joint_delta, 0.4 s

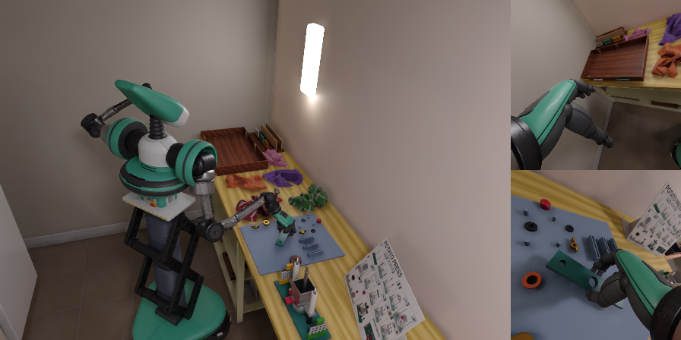R joints -15 13 25 111 -15 -83 62, 301 -512 872, 0 0 -100, 14 -99 0, 33, tips 15 22 124, 24 70 126, 6 70 125, -10 41 58, -21 40 53. L joints 30 80 0 129 78 -90 38, 394 313 1250, 0 0 -100, -100 0 0, 96, tips 15 12 123, 21 -106 124, 4 -106 125, -13 -107 122, -28 -104 102. Torso joints 389. Base. Camera -960 -1010 2044, 75 41 -52, 50 -86 4

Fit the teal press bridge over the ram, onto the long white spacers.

R463536594633596410401486t502523494i498488497m500490497r499502498l500501498 L496501504501501500501500 B500500500
